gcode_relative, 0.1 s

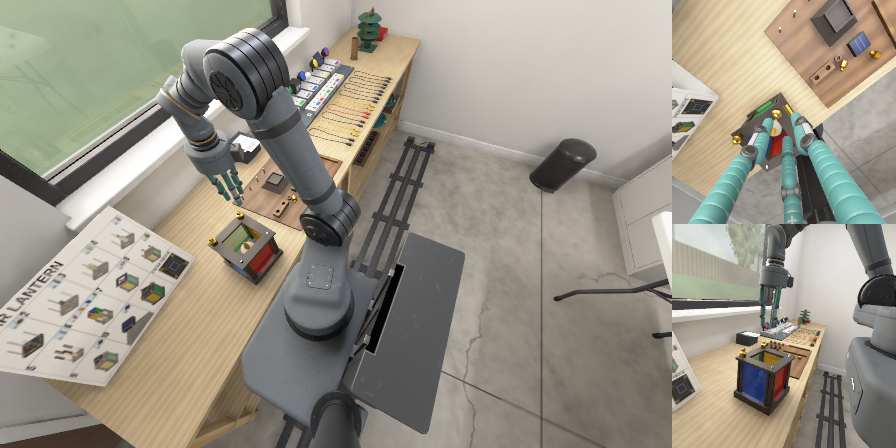R 442 -179 256, 0 0 -100, 2 -100 0, 33. Base. Camera -30 107 838, 23 -48 -85, -90 -43 0

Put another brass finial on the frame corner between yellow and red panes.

M100 (base) 0.0 0.2 -2.4
